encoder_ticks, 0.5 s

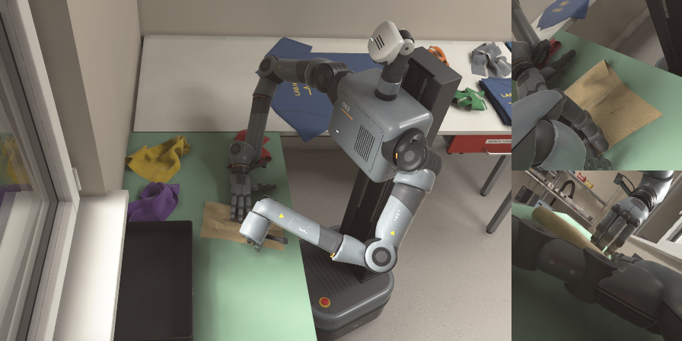R joints 15 69 -63 109 -8 11 51, 443 -117 741, 21 38 -90, 44 79 44, 96, tips 124 1 32, 34 146 92, 6 153 101, -22 146 96. L joints 39 35 -42 98 84 -91 -70, 487 62 800, 4 5 -100, 57 82 7, 7, tips 17 -34 124, 24 -58 125, 6 -58 125, -14 -59 121. Torso joints 608. Base. Camera 1052 847 2133, -39 -58 -72, -87 48 8
2215,2832,1326,3290,1957,2174,2633,96,124,1,32,34,146,92,6,153,101,-22,146,96,2495,2443,1575,3164,3009,1010,1249,7,17,-34,124,24,-58,125,6,-58,125,-14,-59,121,608,0,0,2048

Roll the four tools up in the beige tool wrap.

2222,2833,1317,3287,1956,2170,2637,96,124,1,32,34,147,91,6,152,102,-22,144,97,2489,2446,1552,3201,2971,1017,1282,6,17,-34,124,25,-58,125,6,-58,125,-14,-58,121,608,0,0,2048
